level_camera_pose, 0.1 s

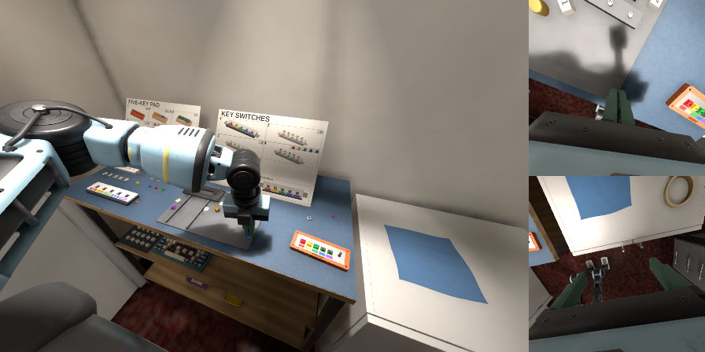R 454 270 81, 0 100 0, 95 0 -32, 110. L -42 422 310, 0 100 0, 99 0 -11, 3. Base. Camera 471, 0 60 80, 100 0 0
R614568270500600500595500468110 L489606327500600500599500489003 B500500500

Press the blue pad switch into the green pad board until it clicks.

L499602326499600500598501482004
